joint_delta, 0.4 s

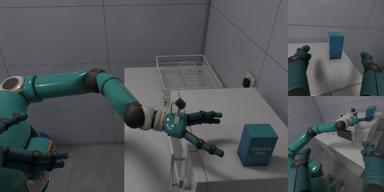R joints 52 84 35 125 -58 86 -52, 270 -223 462, 59 69 -42, 67 -71 -22, 126, tips 0 -75 146, 12 74 147, -12 74 147. L joints 105 23 -72 69 -160 54 -10, 701 -117 352, 96 -27 -11, -27 -96 1, 126, tips 0 74 146, 12 -74 147, -12 -73 147. Torso joints 487. Camera 467 -638 829, 5 83 -55, 100 -6 0

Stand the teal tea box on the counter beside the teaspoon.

R502502502500502500501500 L501507498500502498501500t500502499i500501500m500500500
